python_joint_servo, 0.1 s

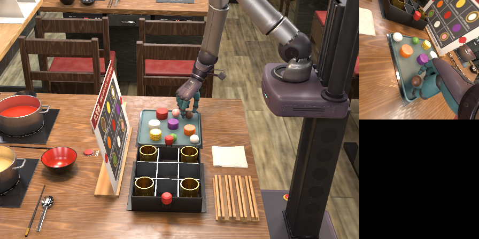R joints 22 51 -9 118 -87 -42 19, 421 -80 33, -1 0 -100, 71 71 0, 28, tips 15 17 125, 15 77 125, 7 44 74, -10 40 66, -21 39 60. Torso joints 699. Base. Camera 473 1589 1060, -1 -84 -54, -100 -1 3
arm.servo_j([0.387, 0.897, -0.158, 2.065, -1.513, -0.731, 0.325])
arm.gripper.move(0.028)
arm.move_thumb(0.015, 0.017, 0.125)
arm.move_index(0.015, 0.077, 0.125)
arm.move_middle(0.007, 0.044, 0.074)
arm.move_ring(-0.010, 0.040, 0.066)
arm.move_little(-0.021, 0.039, 0.060)
torso.move(0.699)
base.move(0.000, 0.000, 0.000)

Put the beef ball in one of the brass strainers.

arm.servo_j([0.389, 0.909, -0.155, 2.062, -1.501, -0.730, 0.310])
arm.move_thumb(0.015, 0.016, 0.125)
arm.move_index(0.015, 0.076, 0.126)
arm.move_ring(-0.010, 0.041, 0.065)
